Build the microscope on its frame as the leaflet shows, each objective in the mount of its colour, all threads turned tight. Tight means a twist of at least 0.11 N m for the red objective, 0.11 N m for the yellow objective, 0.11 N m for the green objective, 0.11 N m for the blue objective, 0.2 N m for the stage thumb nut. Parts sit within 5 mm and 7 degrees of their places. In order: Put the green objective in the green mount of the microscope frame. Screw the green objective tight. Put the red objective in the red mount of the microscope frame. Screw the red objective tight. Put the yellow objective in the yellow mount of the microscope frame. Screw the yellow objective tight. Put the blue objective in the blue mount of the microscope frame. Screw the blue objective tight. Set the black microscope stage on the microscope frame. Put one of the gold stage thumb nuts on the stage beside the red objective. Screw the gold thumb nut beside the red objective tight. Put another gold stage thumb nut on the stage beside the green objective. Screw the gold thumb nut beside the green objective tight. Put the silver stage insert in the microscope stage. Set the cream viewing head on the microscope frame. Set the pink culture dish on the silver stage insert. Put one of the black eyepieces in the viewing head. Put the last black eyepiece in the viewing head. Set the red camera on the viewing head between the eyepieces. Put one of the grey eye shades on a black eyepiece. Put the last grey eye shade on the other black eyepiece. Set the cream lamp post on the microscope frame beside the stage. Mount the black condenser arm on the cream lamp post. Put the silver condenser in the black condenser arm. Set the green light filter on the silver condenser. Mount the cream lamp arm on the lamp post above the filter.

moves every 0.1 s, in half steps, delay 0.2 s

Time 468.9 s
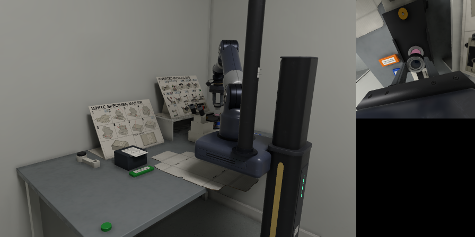C513 R563570663503600502426501567051e562483581

hold
hold
R497472494
R494446487
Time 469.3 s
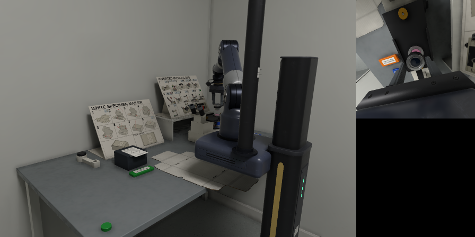C513 R563570662503600502426501567054e562483581

R481434461500502500500
R468442432
R458454411500502500500
R454470404500504500500
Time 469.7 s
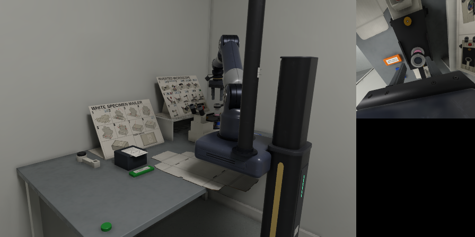C513 R559558655503600502426501567054e560473573

R453482403
R453488400499502501500
R453494400499502501500
R453498400499504501497
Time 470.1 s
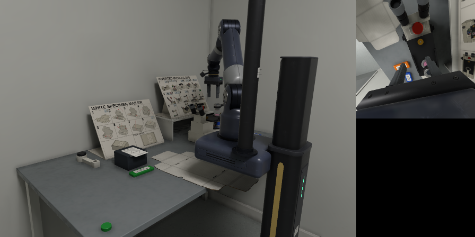C513 R549554634503600502428500569054e556459556

R453500400
R452502398499502501500
R452506398499502501500
R454508401499504501500
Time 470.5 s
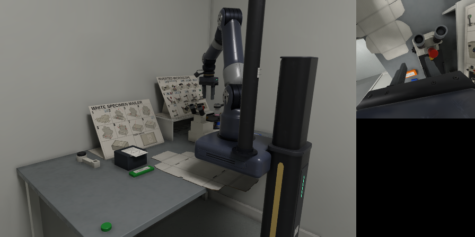C513 R539554612502600502429500571051e554450540

R451508401
R451510401500502500500
R453512400500504500500
R453512400
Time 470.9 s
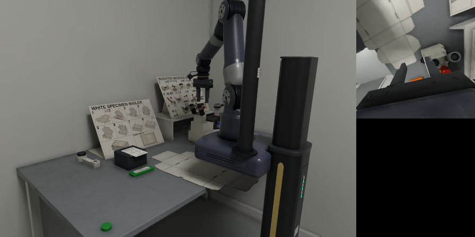C513 R529556590502600502431500572051e553446526

R453514403499502501500
R453514403499502501500
R454516404499504501500
R454516404
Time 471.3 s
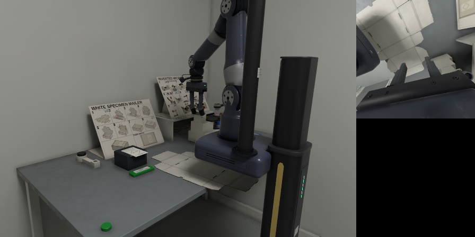C513 R519559568502600502432500574051e554444516

R453518405499502501500
R451518404497502503500
R453518403497502503500
R454518404499504501500
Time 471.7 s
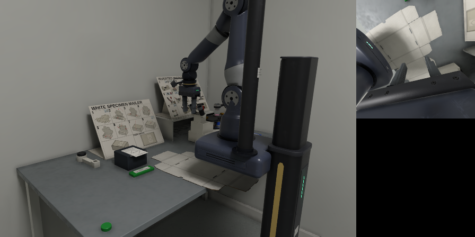C513 R509563547502600502434500575051e555444511

R451520404
R451522404499502501500
R450522402499504501500
R451522404
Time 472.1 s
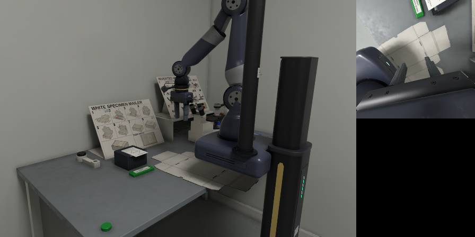C513 R499567526502600502436500577051e550444509

R451524404497502503500
R450524402497502503500
R451524404499504501500
R451524404
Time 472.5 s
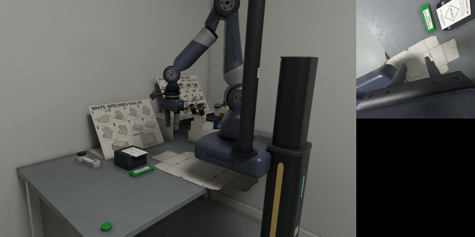C513 R489572505501600502437499578051e539446505

R450526405496502501500
R450528402496502501500
R451528404499504501500
R451528404
